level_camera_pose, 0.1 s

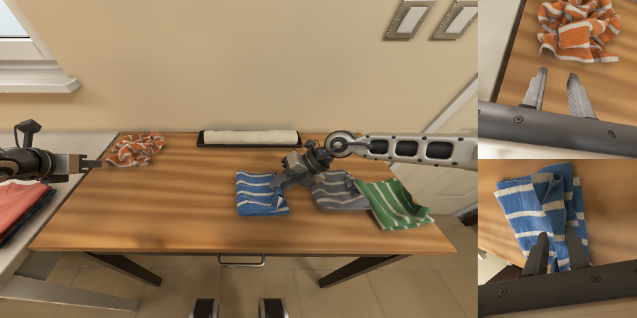R 118 424 297, -57 82 1, 82 57 0, 24. L -437 366 336, 0 74 68, 100 0 1, 29. Base. Head 0 46. Camera 1259, 0 72 70, 100 0 0
R529606324443582501582557500024 L391591334500574568600500501029 B500500500 E500500

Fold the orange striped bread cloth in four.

R532606324
